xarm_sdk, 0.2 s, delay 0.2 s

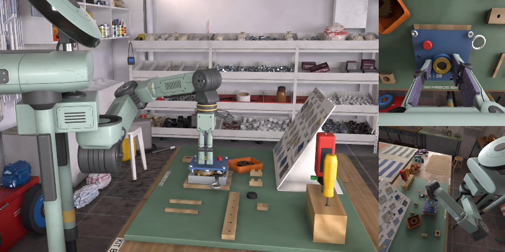R 554 55 98, 0 0 -100, -33 -94 0, 43. Base. Camera 269 -1188 502, 18 96 -23, 98 -18 -1
arm.set_servo_cartesian([554.4, 54.6, 97.8, -179.9, 0.1, -19.4])
arm.set_gripper_position(302)
base.move(0.0, 0.0, 0.0)

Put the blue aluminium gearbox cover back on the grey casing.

arm.set_servo_cartesian([554.4, 54.6, 88.8, -179.9, 0.0, -19.4])
arm.set_gripper_position(209)
base.move(-0.1, 0.1, 0.0)
